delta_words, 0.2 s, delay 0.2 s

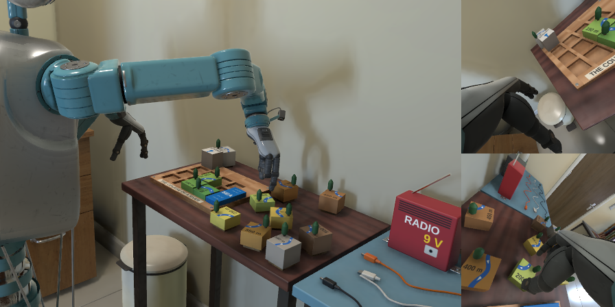R 116 475 1159, 0 100 0, 26 0 -96, 38, tips 15 10 125, 15 83 126, 6 43 74. L -280 501 1368, -11 99 -13, -63 -17 -75, 96, tips 15 12 123, 21 -106 124, 4 -106 125. Base. Camera 559, 2 33 94, 100 -5 0

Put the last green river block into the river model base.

R down 38 away 1 tipaway 0 close 2t500502500i500498500m500500500 B500500500
